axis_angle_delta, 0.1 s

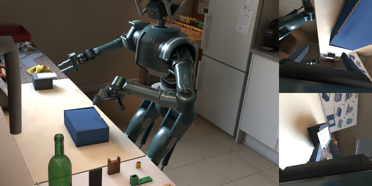R 402 -549 876, 92 -9 -38, 38 -3 92, 30. L 380 105 914, -4 -73 -68, 100 -6 0, 109. Base. Camera 1021 1513 1602, -47 -80 -38, -87 48 6

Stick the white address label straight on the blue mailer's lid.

right position: 0.2 -0.1 -0.3; rotation: 0.18 -0.41 0.89 2.8
left position: 0.0 0.0 0.0
base: 0.0 0.0 0.0
